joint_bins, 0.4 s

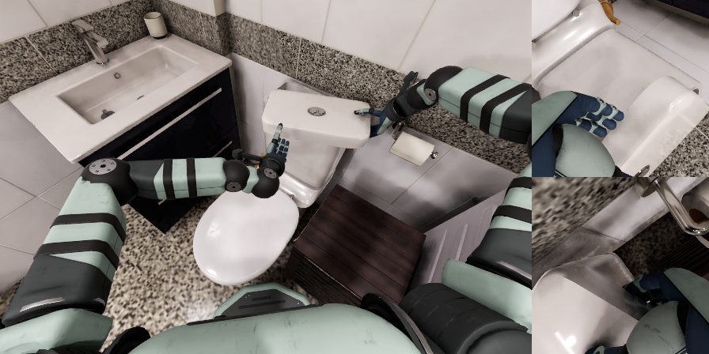R joints 122 50 37 73 39 -28 74, 620 -378 800, 65 61 -46, -22 -43 -88, 48, tips 12 8 104, 18 69 105, 3 67 105, -10 67 102. L joints 83 12 78 102 15 65 109, 565 -107 826, 87 -40 29, -27 10 96, 72, tips 12 3 104, 18 -82 105, 3 -82 105, -11 -83 102. Torso joints 561. Camera 125 -12 1282, 55 -7 -83, -12 -99 0

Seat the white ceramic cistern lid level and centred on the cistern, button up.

129 128 129 130 129 131 131 103 128 128 128 128 128 128 128 128 128 128 128 128 131 101 117 103 109 147 131 230 128 128 128 128 128 128 128 128 128 128 128 128 128
